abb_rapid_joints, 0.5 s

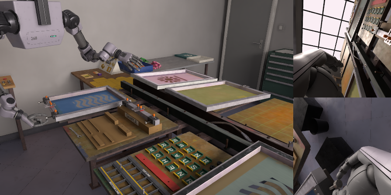R joints -53 3 103 87 -41 35, 87 -86 12, 37 93 1, 39 -14 -91, 11, tips 15 28 125, 22 64 126, 5 44 74, -11 40 66, -27 37 59. L joints -24 35 132 -11 -51 4, 427 413 282, 42 53 -74, -90 36 -26, 96, tips 15 12 123, 26 -105 124, 5 -106 125, -16 -106 122, -40 -102 103. Torso joints 707. Base. Camera 1378 -776 668, -54 76 -36, 81 58 0
T_ROB_R: MoveAbsJ [-52.8,3.3,102.9,87.0,-40.8,35.0], vmax, fine, tool0;
T_ROB_R: g_MoveTo 11.3;
T_ROB_R: Set_thumb [14.8,27.7,124.7];
T_ROB_R: Set_index [22.0,64.4,125.7];
T_ROB_R: Set_middle [5.0,43.7,73.8];
T_ROB_R: Set_ring [-11.3,40.3,65.8];
T_ROB_R: Set_little [-27.0,37.4,59.0];
T_ROB_L: MoveAbsJ [-23.9,35.0,132.2,-10.5,-51.5,3.8], vmax, fine, tool0;
T_ROB_L: g_MoveTo 96.0;
T_ROB_L: Set_thumb [15.0,12.0,123.1];
T_ROB_L: Set_index [25.9,-105.4,124.4];
T_ROB_L: Set_middle [5.0,-106.2,125.3];
T_ROB_L: Set_ring [-16.1,-106.3,121.7];
T_ROB_L: Set_little [-39.7,-102.0,103.2];
Set_torso [706.8];
Set_base [0.0,0.0,0.0];

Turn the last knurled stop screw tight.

T_ROB_R: MoveAbsJ [-45.7,6.9,79.1,139.8,-50.8,-43.6], vmax, fine, tool0;
T_ROB_R: g_MoveTo 10.9;
T_ROB_R: Set_thumb [14.9,27.9,124.7];
T_ROB_R: Set_index [21.5,64.1,125.8];
T_ROB_R: Set_middle [5.0,43.6,73.2];
T_ROB_R: Set_ring [-11.5,40.2,65.2];
T_ROB_R: Set_little [-27.2,37.4,59.4];
T_ROB_L: MoveAbsJ [-23.9,35.1,132.2,-10.6,-51.4,3.8], vmax, fine, tool0;
